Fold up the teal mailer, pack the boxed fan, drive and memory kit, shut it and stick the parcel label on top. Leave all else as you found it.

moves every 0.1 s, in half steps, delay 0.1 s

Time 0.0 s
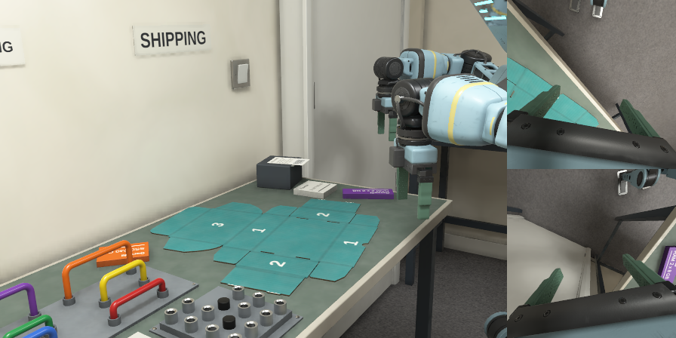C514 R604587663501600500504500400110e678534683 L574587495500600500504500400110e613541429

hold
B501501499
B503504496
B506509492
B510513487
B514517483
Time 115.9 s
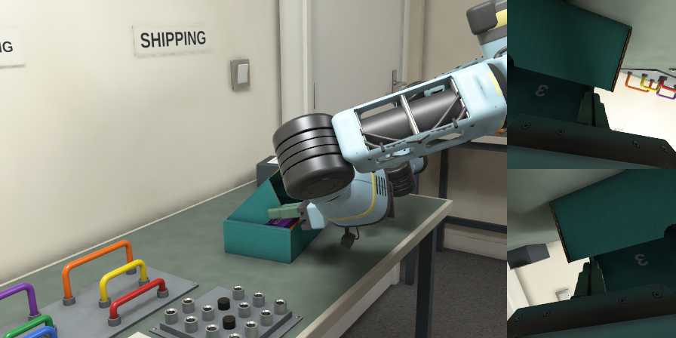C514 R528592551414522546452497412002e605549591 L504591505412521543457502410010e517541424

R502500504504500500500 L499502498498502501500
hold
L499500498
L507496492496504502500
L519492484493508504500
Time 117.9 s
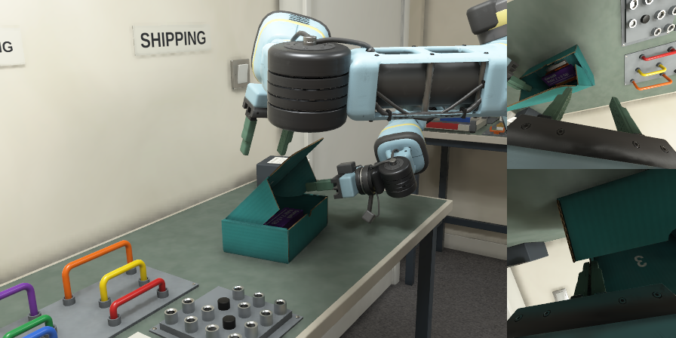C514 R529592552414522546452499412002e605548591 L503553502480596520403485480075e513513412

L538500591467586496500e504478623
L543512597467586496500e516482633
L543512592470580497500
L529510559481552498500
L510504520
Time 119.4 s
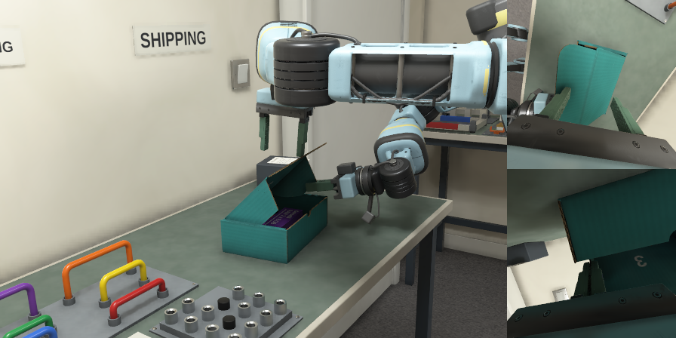C514 R529592552414520546452499412002e605549591 L512565523493600504412492547074e517515444

L505546497
L498546501e499516498
L495542503
L491538504501500502494
L489534505
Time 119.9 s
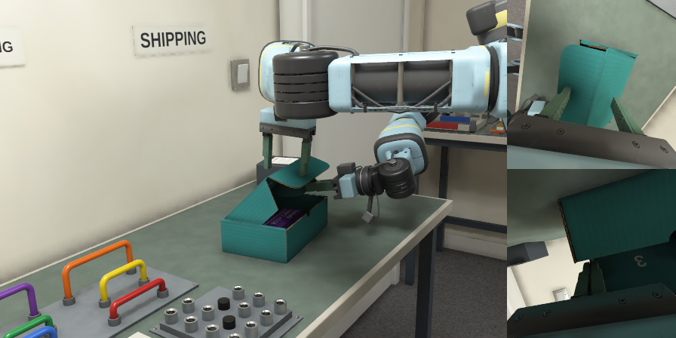C514 R529592552414521547452499412002e605549591 L513575523493600504412492548073e517519444

L487532506502500504487
L487524506508498516500
L486516507517498530489
L485510505520500537500
L485506505519500535490
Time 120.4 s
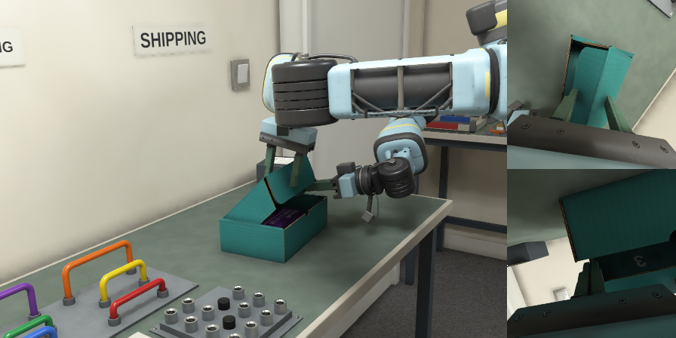C514 R529592552414521547452499412002e605549591 L510580525476596513416472546050e516521441

L489504505513500522487
hold
hold
R499500498498498501510
hold
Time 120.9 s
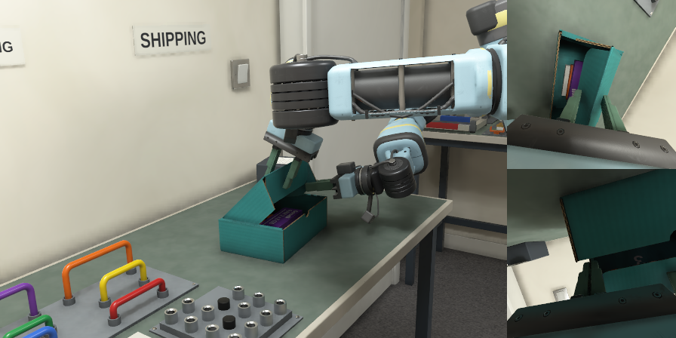C514 R529592552414521547452499413003e605549591 L508580525466592519419462544037e516522439

hold
hold
R503500501
R510500497
R523502493
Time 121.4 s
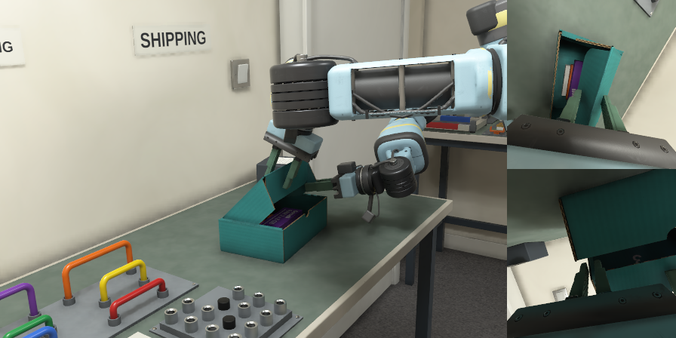C514 R530592551414521546452498412012e605549591 L508580525467592519419462544037e516522439

R548496481e508506503 L500504500502498504500
R572484474e511506504 L502508499504498507500
R567464509e532484529 L505514497506500513500
R550452560499500498500e558454559 L508520494509500518500
R530464592490500480500e579426575 L512528492511500523500
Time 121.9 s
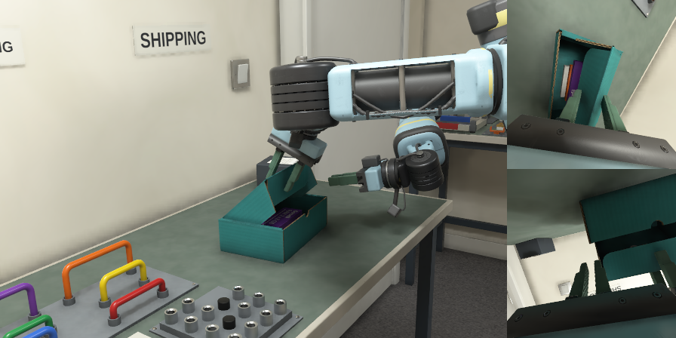C514 R545584556415525546452499412012e613545598 L510583525456587524424450541038e516523438

R518488600479502457513e592412573 L515536490515500526500
R513498598474502446500e593408559 L513538491514500524500
R512504597472502447500e586412543 L513538491511500519505
R508502567478500464500e561444524 L515532490496498493500
R504500527e526478507 L517524489478498460510
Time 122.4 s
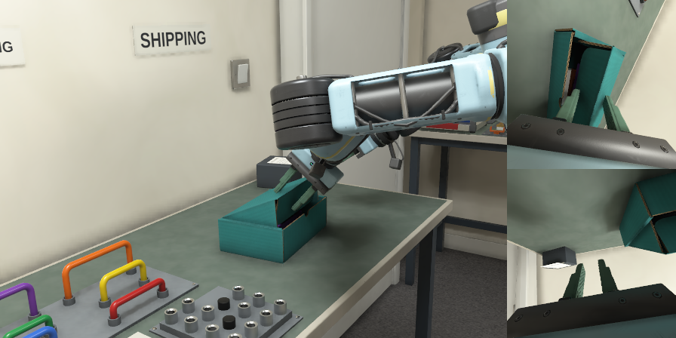C514 R548583579433564537451500413025e635524612 L514591522449582527428442539051e516529437

R502500504498500496500e503496501 L521514488470500443500
L522512489470500443513
L522516489475500454500
L514516493484500468506
L511522495491500482500
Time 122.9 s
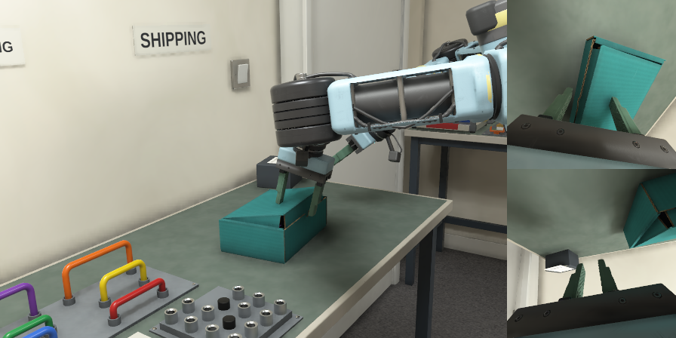C514 R549584579433565537451500413025e636523612 L519595520485599508413483547074e517529440

L505522497e503504505
L504522498
L500518500
L500512500
L500506500
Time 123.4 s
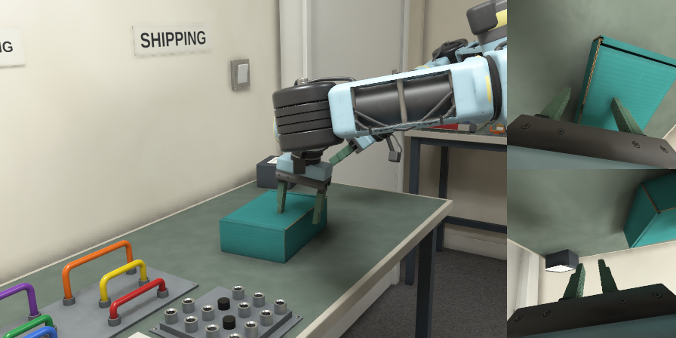C514 R549584579433564537451500413025e635523612 L519599519487599507413485547074e517530441

hold
hold
R496496542526478489500 L501458488
R491490582555454480500 L502418472499496498500
R491484600565446477500e554462509 L502430459505466497500
R491488596564446475500e547466506 L504474445509436496500
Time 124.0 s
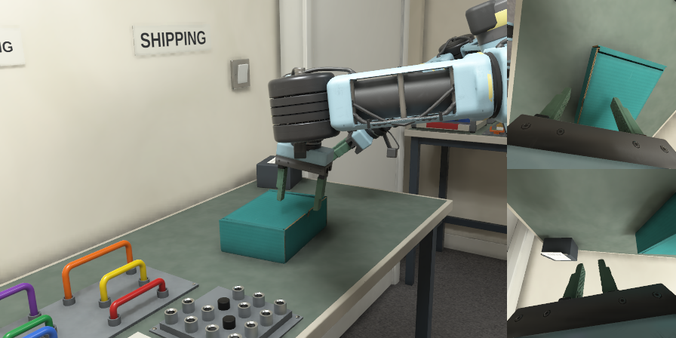C514 R547582596429559539484539410025e643518614 L520587513487599507406486531074e515525435

R489488588564446475500e542472504 L502494428511420495500
R491492582564446475500e541490502 L502496417513416494500
R493502590564446475500e543508501 L504500409513416494500
R491508600565446477500e531508500 L504496409511418495500
R492518602565446477500e515508499 L504498409511416495500
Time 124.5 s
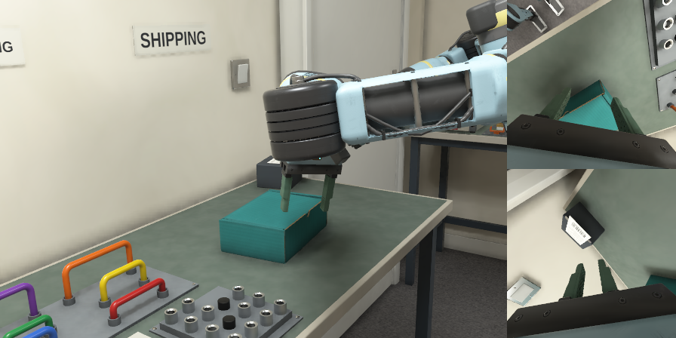C514 R544581619423554535531579447025e654516614 L521586492486599508409490461074e514527412

R490522589560450477500 L505500411513416494500
R494514552538468486500 L503498410513416494500
R498506514 L504500413511422495500
R500498500502498499500 L503498447505452497500
Le502492486
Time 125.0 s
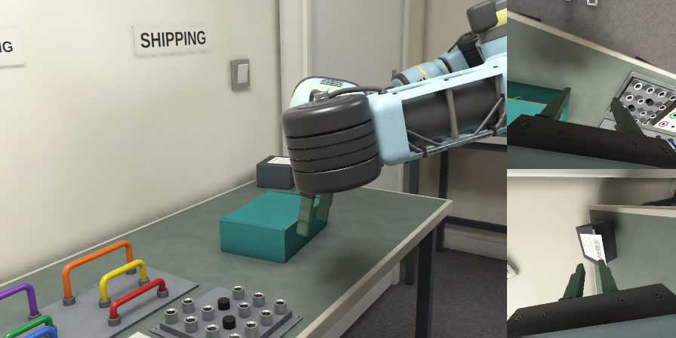C514 R543584631421553530550585481025e654516614 L522585470484598508455500411074e519529390

L501500502499498498500
L499500503
hold
hold
R499502498
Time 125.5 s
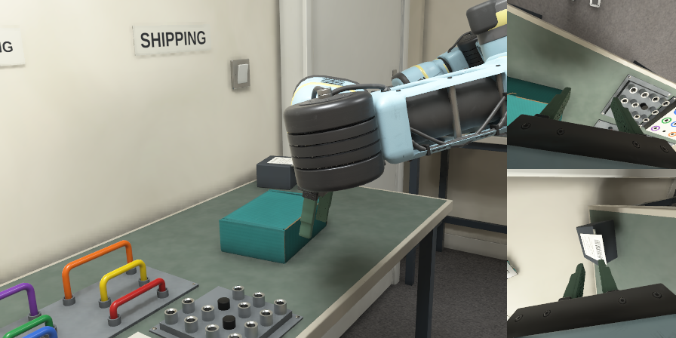C514 R543584631421553530550585481025e654516614 L522585470485598508455500411074e519528390

R498502496
hold
hold
hold
R499516503505502511500
R500530504511504522500
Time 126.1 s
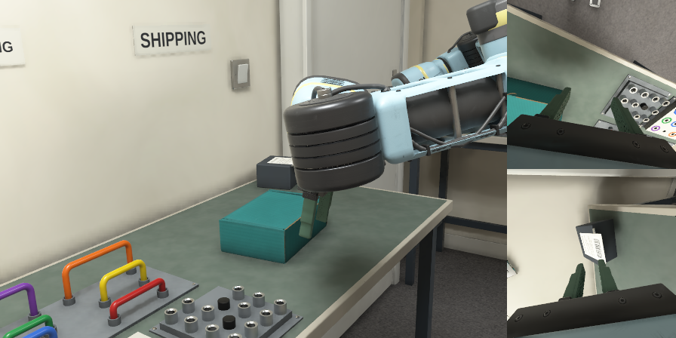C514 R542585630419550531547587482025e654519614 L522585470485598508455500411074e519528390

R503538505511504528500
R501532506512502530500
R502534504513502531500
R489530505511502528500
R466526512506502517500
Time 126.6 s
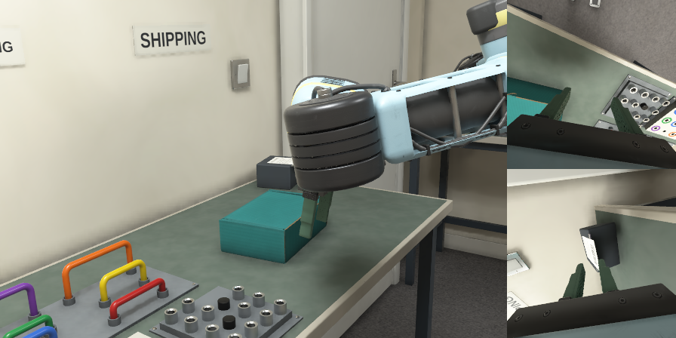C514 R542595632411524538522597491025e654536612 L522585470485598508455500411074e519528390

R455516518504500507500
R463508516
R478502511500500500475
R491498504 L502500499
R498500501
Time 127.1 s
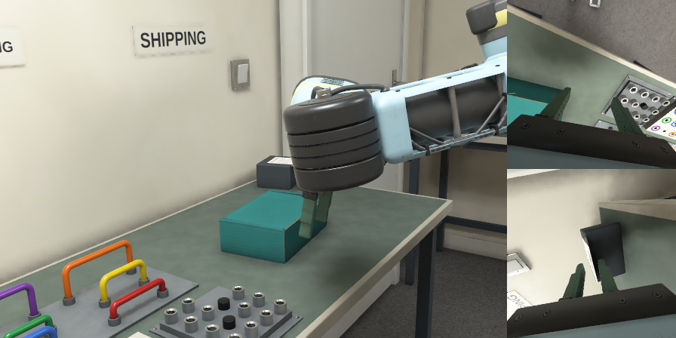C514 R534598635410520538519598492013e646541610 L522585470485598508455500411074e519528390

hold
R500504500
hold
hold
R500492500e499488503
R500478500e504480507
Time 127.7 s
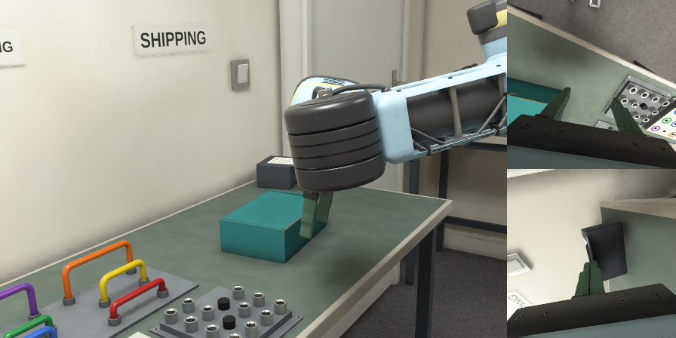C514 R534597635410520538518598492000e646540610 L522586470485599508455500411074e519528390

R502454499
R505442496
R503418487498500496500
R500416473496500491500
R492444442496502493500e501458506
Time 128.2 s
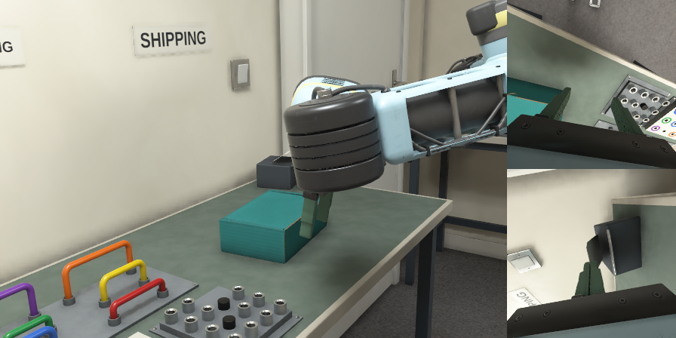C514 R534581633410523538521597491000e652530613 L522585470485598508455500411074e519528390

R485482411497502495500e479482502
R480500396498502496500e463500498
R480502396499504498500e454510496
R479502394e445514493 L500500500
R481504393499504498500e439516490 L495498504500502500500
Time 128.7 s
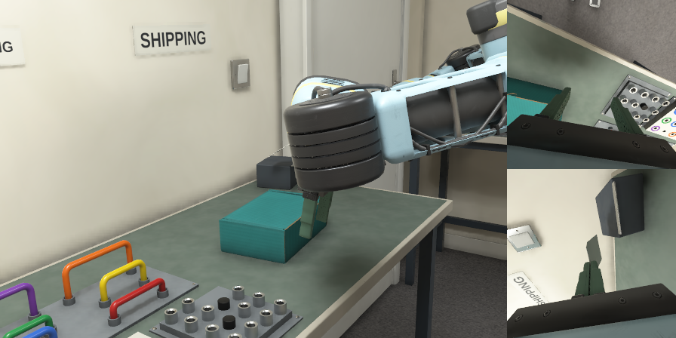C514 R530577608412527540524596489000e642529612 L522586470485599508455500411074e519529390

R482500395e434518483 L470492539501512502500
R480502396499504498500e430520479 L443488575501524502462
R479504399e424524473 L431484592501528502500
R480504396499502498500e422526467 L430484592503528501500
R482502395499502498500e420528459 L430484590503528501500
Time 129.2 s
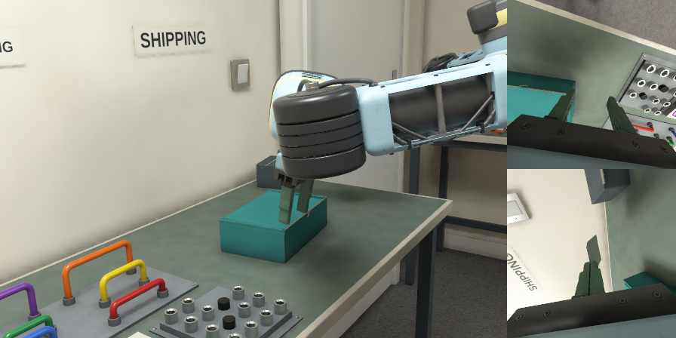C514 R525577579414528542525596488000e622535606 L510583486485598511440500420044e514527405

R482500395499504498500e418528451 L430482590502530504500
R480500396e417528445 L431486592502530504500
R480504396499504498500e420528437 L432492593504532503500
R480502396e423528429 L436502596503530501500
R482500395500502500500e429526423 L445508592501524502500
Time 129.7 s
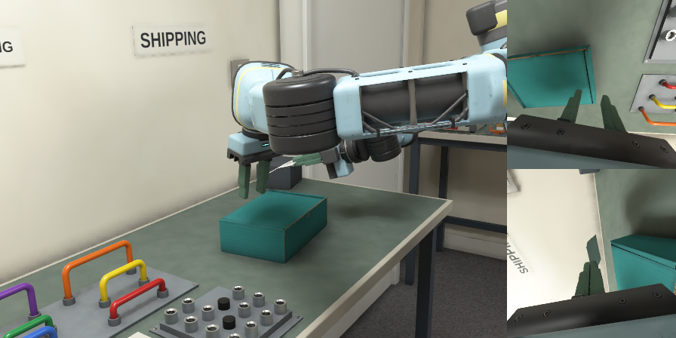C514 R520577550416530545526596486000e600542590 L491580511488598516420501440036e514525430

R482504395499504498500e434528419 L469512555501514502500
R484498403e442522419 L489504519
R491500436499502498500e468512449
L499500498501500502500
L501500502
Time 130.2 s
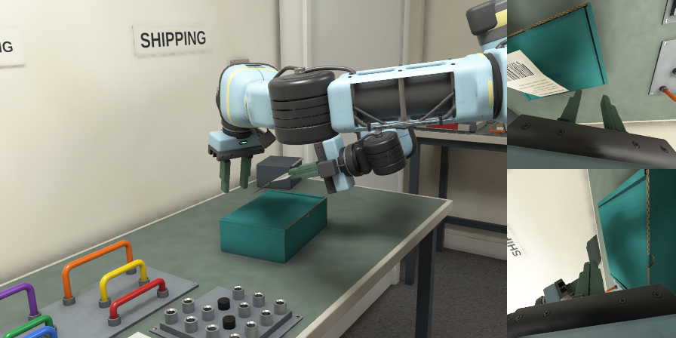C514 R517577527417531547527595485000e588547574 L485581520489598518415500447036e516525438

hold
L500500500
hold
R498500501 L500498500
hold
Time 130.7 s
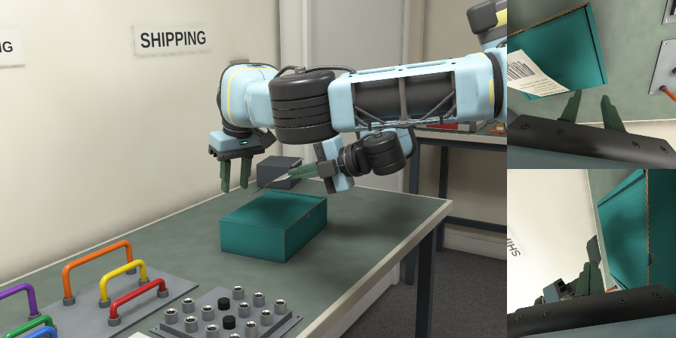C514 R517578528417531547527595485000e589547574 L485581520489598518415500447036e516526438

hold
hold
R496528497500498500500
R495554494 L503500505
R499556494 L520508532
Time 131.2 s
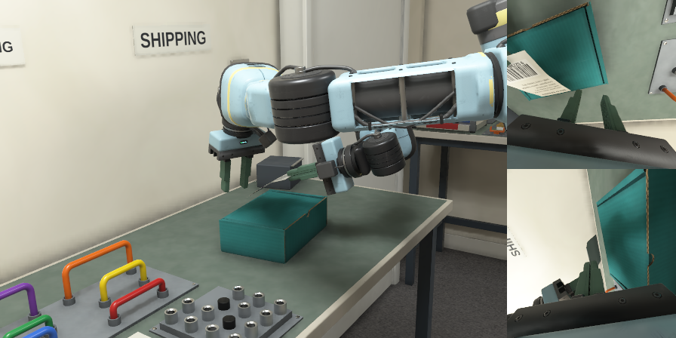C514 R516583528417531546527595485000e589550573 L485581521489598518415500448036e516526438

R505544496 L538516559
R507534496 L549522572
R507526496e500508496 L548524570
R505522496 L534544552
R503516496 L519566531
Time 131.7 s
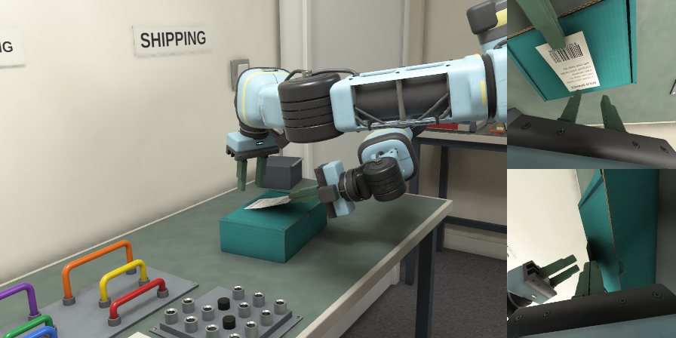C514 R517592527417531546527595485000e590554571 L496587537489598518415500448036e522530454

R502510499 L508556512
L502532504
L500512500
R500500500
hold
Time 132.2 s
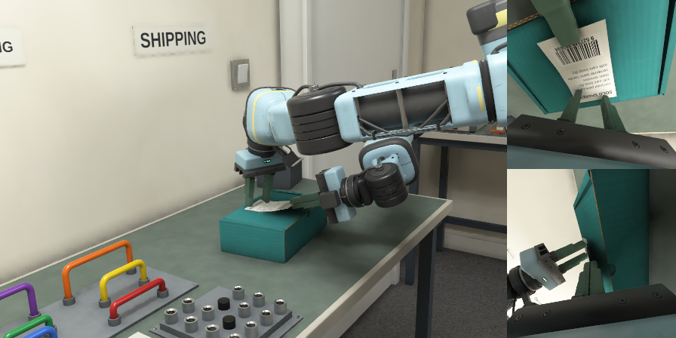C514 R517594526417531546527595485000e590555570 L497596539489598518415500447036e524534456

hold
hold
R500500500500500500513
hold
hold
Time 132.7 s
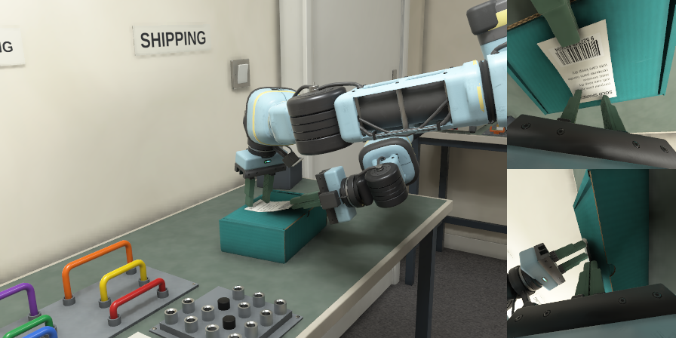C514 R517594526417531546527595485013e590555570 L497596539489598518415500447036e524534456

hold
R502498499
R516494492
R531492482
R546502475
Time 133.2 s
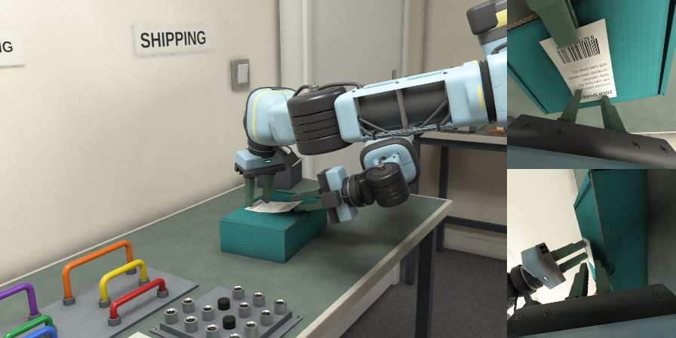C514 R521593524417531546527595485013e591556570 L497596539489598518415500447036e524534456

R551516473500500500487
R531538482e506522486
R505552497e505518487 L504504498
R491540504 L519504489e491496482
R487520506 L536504478e484498468
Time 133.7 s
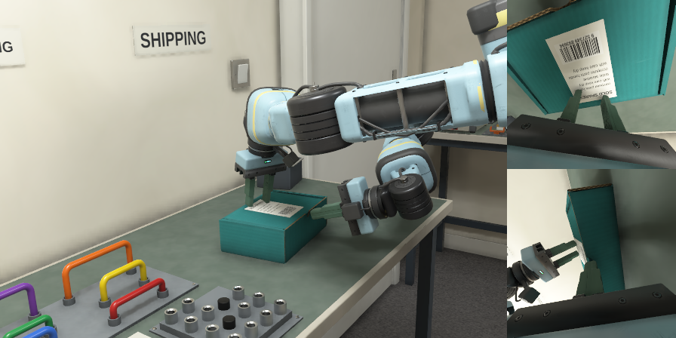C514 R528601521417531546527595485000e592561567 L498596539488598518415499447036e523533454

R491506504 L545506474e485502465
L547506473
L548506474
L548506474
L547506473
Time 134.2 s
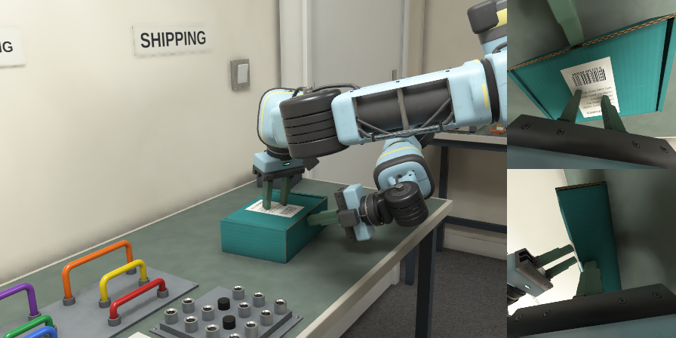C514 R527602521416531546527595485000e593561567 L510597533488598518415499448036e520534445

L543506474
L528504484
hold
hold
hold
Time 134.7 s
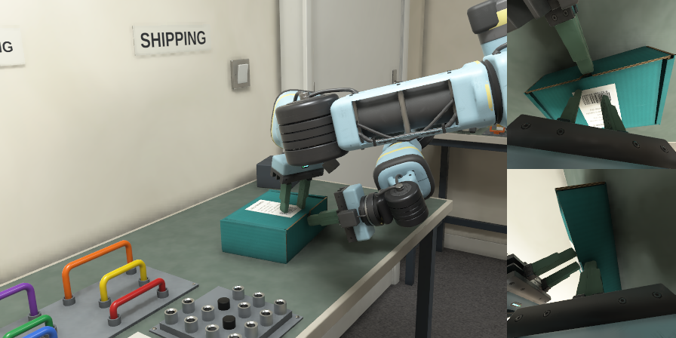C514 R527602521417531546527595485000e593561567 L517597528488598518415499448036e519535442

L499464485499498498500
R502496504 L499432462499494498500e480460463
R526482512496500493500 L497440430499484498500
R552468524492500484540 L500478400499474498500
R557462552487500478540 L498494387499472498500
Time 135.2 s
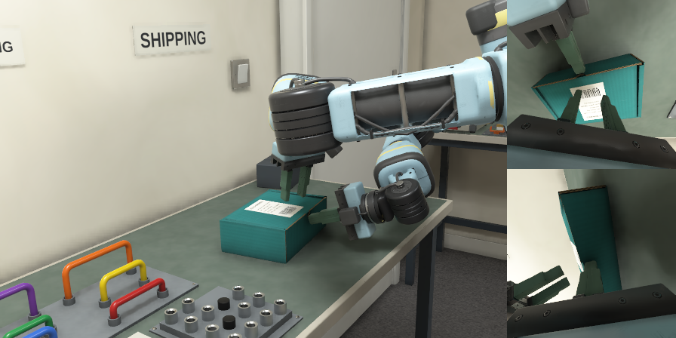C514 R530600524418535545531594483000e595559573 L517587517488598516420500441036e515530429

R550464576483500470540e550454593 L499498385499472498500
R548466588481500467538e559442598 L499498385499472498500
R548466588482500469500e570438593 L499496385496472497500
R549466587482500469500e580438586 L501498384496472497500
R549464587482500469500e586434576 L501496384499474498514
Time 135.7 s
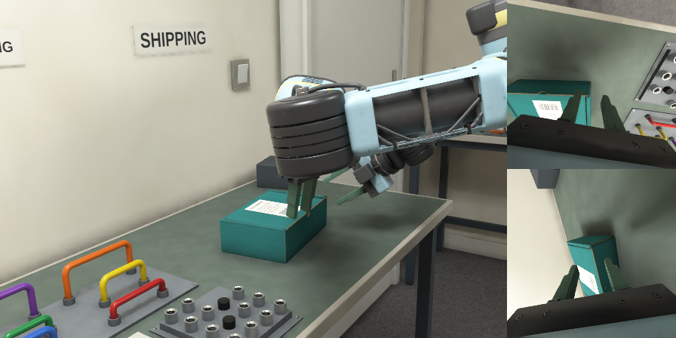C514 R544590545432563537555578470050e612544598 L517586485485598512438500421036e516529400

R551466586481500467500 L501498384499474498500
R546464580482500469500 L499496394497474499500
R528478549490500480500 L499498434497484499500
R510494515 L500500478
hold
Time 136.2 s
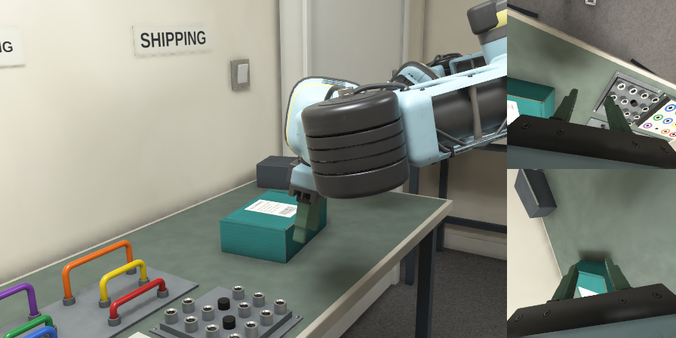C514 R555582563449582528572558461050e630532609 L518585461484598508455500411050e523527379

hold
hold
hold
hold
R501502502
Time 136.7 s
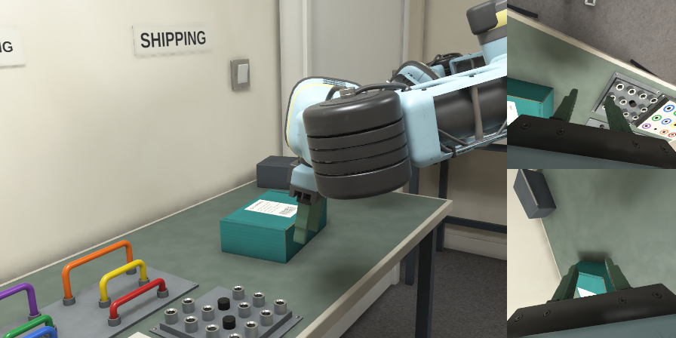C514 R555582563449582528572558461050e629532609 L518585461484598508455500411050e523527380

hold
hold
hold
hold
hold
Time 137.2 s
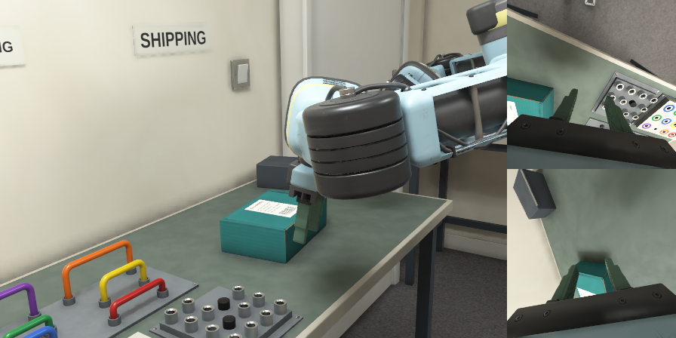C514 R555582563449582528572558461050e629532609 L518585461484598508455500411050e523527380

hold
hold
hold
hold
